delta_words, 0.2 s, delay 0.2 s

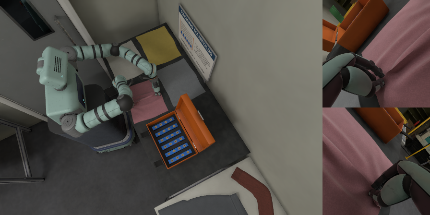R -298 1307 492, 1 100 -1, 40 -1 -92, 0, tips 12 37 102, 14 48 104, 4 49 104. L -124 1307 568, 1 100 -1, -41 1 91, 0, tips 16 -39 101, 23 -47 104, 4 -45 103. Base. Camera 1319, -7 94 33, 100 7 0

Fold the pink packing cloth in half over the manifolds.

R left 1 up 1 tipaway 0t504520490i503484493m500494497 L up 1 tipaway 0t501481490i494517493m500507498 B500500500
